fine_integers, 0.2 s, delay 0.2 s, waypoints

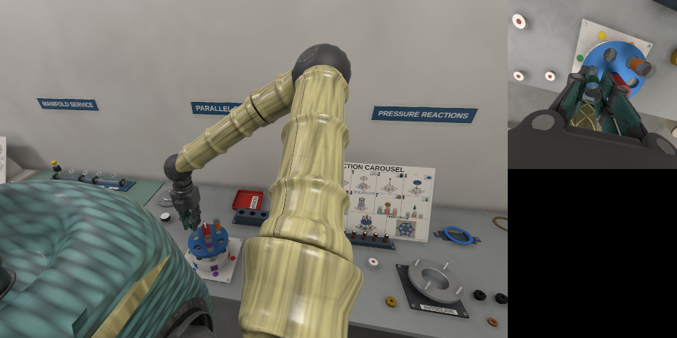R 528 191 180, -1 -1 -100, 13 -99 1, 20. Base. Camera 24 -238 789, 79 29 -54, 32 -95 -4
52836,19076,18024,31281,1981,-112,2009,0,0,0

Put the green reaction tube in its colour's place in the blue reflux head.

52807,19072,14776,31265,2003,-42,941,74,0,-2
